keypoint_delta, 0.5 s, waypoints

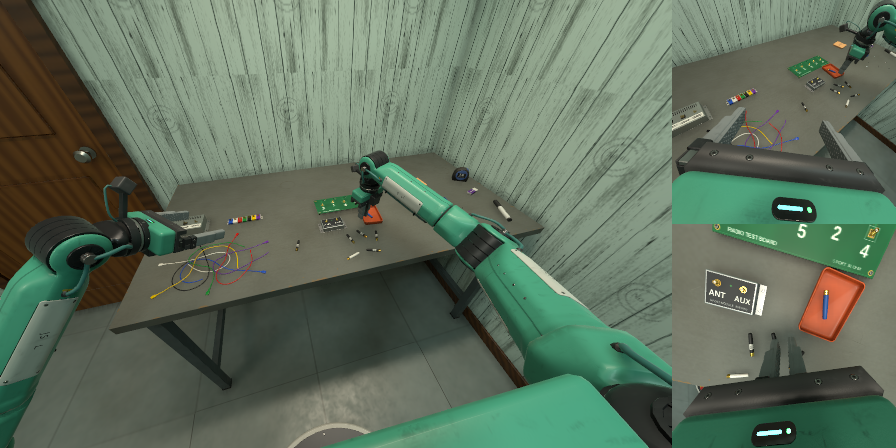R 101 517 651, -8 99 9, 76 0 65, 12. L -319 348 398, 37 49 79, 88 9 -47, 110. Camera 592, 0 66 76, 100 0 0

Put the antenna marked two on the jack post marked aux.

R472537499520500449544500476 L500500500
